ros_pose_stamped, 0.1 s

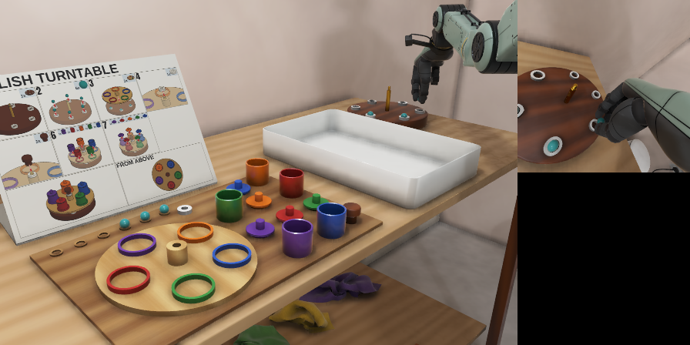R 592 -624 886, 0 2 -100, 58 -81 -1, 8, tips 20 41 149, 32 68 150, 8 69 150, -13 51 69. Base. Camera 8 791 1245, 60 -70 -38, -76 -65 -1
pose: {position: {x: 0.5922, y: -0.6241, z: 0.8859}, orientation: {x: -0.952, y: -0.306, z: -0.002, w: 0.008}}
gripper: {position: 0.0085}
thumb: {thumb_x: 0.0197, thumb_y: 0.0408, thumb_z: 0.1489}
index: {index_x: 0.0316, index_y: 0.0678, index_z: 0.1504}
middle: {middle_x: 0.0079, middle_y: 0.0689, middle_z: 0.1498}
ring: {ring_x: -0.0135, ring_y: 0.0512, ring_z: 0.0687}
base: {forward: 0.0000, left: 0.0000, turn_left: 0.000}

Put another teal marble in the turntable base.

pose: {position: {x: 0.5928, y: -0.6282, z: 0.8867}, orientation: {x: -0.953, y: -0.302, z: 0.000, w: -0.001}}
gripper: {position: 0.0000}
thumb: {thumb_x: 0.0206, thumb_y: 0.0486, thumb_z: 0.1469}
index: {index_x: 0.0306, index_y: 0.0632, index_z: 0.1491}
middle: {middle_x: 0.0078, middle_y: 0.0663, middle_z: 0.1488}
ring: {ring_x: -0.0135, ring_y: 0.0513, ring_z: 0.0686}
